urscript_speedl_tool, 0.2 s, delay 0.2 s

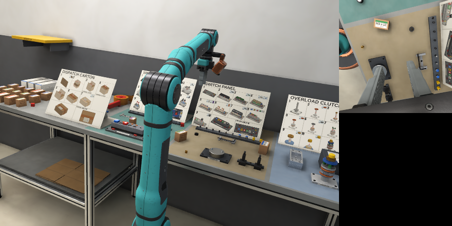R 195 273 1353, 0 100 0, 40 0 91, 38. Base. Camera 601, 3 32 95, 100 -9 0

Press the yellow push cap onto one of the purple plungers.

speedl(in_tool([-0.001, -0.001, -0.001, 0.00, 0.00, 0.00]), a=5)
rq_move(167)
set_base([-0.013, 0.157, 0.00])
